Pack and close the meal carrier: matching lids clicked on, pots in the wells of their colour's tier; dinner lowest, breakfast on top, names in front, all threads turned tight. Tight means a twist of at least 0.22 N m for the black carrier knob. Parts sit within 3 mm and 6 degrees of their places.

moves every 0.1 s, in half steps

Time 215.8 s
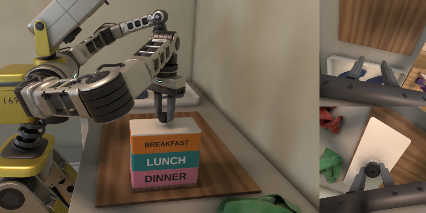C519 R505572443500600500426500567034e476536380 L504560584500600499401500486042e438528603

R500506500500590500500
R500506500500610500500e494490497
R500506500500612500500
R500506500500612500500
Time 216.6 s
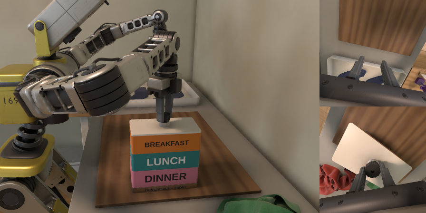C519 R506573443500600500564500577034e474532380 L504560584500600500401500486042e438528603

R500506502500612500500
R499506504500612500500
R501506504500612500500
R501506504500610500500e496486501
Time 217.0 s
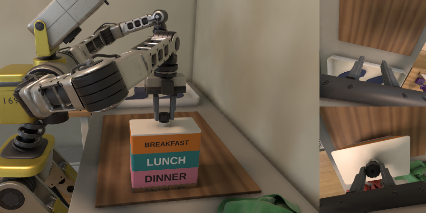C519 R505573443500600500600500506034e473530380 L504560584500600500401500486042e438528603

R501506504500612500500
R501506504500612500500
R503506504500612500500
R503506504500612500500e496484503
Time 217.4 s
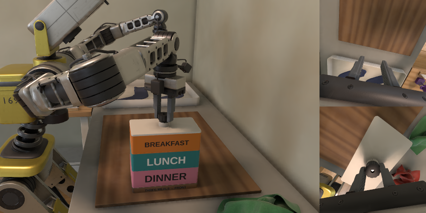C519 R505573443500600500580500440034e472528380 L504560584500600500401500486042e438528603

R504506502500612500500
R504506502500612500500
R504506502500612500500
R504506502500612500500e495484505
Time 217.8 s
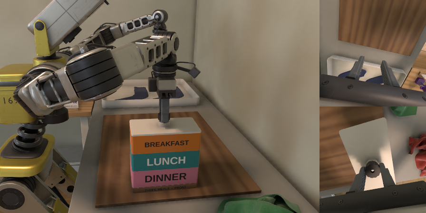C519 R505573443500600500501500400034e471525380 L504560584500600500401500486042e438528603

R504506502500612500500
R504506501500612500500
R504506501500612502500
R504506501500612502500e495482505
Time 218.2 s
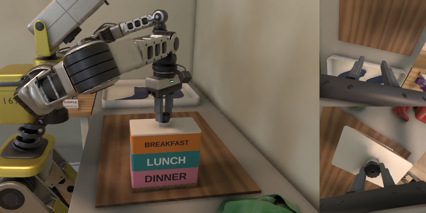C519 R505573443500600500429500430034e470522380 L504560584500600499401500486042e438528603

R504506501500612500500
R504506501500612500500
R502506500500606502500
R502506500500568502500
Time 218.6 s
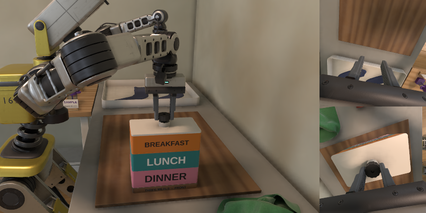C519 R505573443500600500400500502034e468518381 L504560584500600500401500486042e438528603

R502506500500526500500
hold
hold
R502506500500502500513
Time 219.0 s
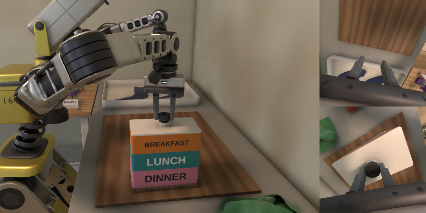C519 R505573443500600500401500513034e468518382 L504560584500600499401500486042e438528603

hold
hold
hold
R498498500500496500500
